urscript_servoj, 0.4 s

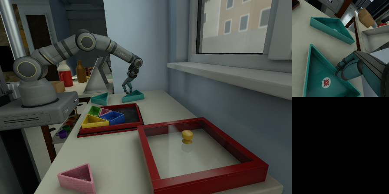R joints -10 58 20 64 3 74 -125, 487 211 831, 18 -12 -98, -82 52 -22, 1, tips 13 31 104, 17 45 106, 3 45 105. Torso joints 525. Base. Camera 438 -730 1089, 16 94 -29, 98 -18 -5
servoj([-0.1669, 1.0087, 0.3561, 1.1188, 0.0471, 1.2935, -2.1904])
rq_move(251)
set_thumb([0.013, 0.031, 0.104])
set_index([0.017, 0.045, 0.106])
set_middle([0.003, 0.045, 0.105])
set_torso([0.525])
set_base([0.000, 0.000, 0.0000])

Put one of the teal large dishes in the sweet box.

servoj([-0.1322, 0.9123, 0.3634, 1.1919, 0.0732, 1.3043, -2.1530])
rq_move(255)
set_thumb([0.013, 0.042, 0.101])
set_index([0.017, 0.038, 0.102])
set_middle([0.004, 0.042, 0.103])
set_base([0.000, 0.000, -0.0001])
